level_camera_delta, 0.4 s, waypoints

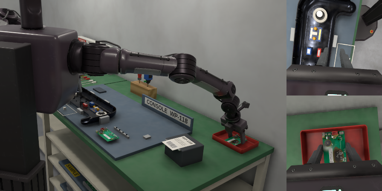R 462 644 1242, 34 91 25, 60 0 -80, 60. L -329 534 1500, 23 94 -26, -75 0 -66, 30. Base. Camera 664, 1 34 94, 100 -4 0

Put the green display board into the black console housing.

R500500500500500500514 L500500500 B500500500
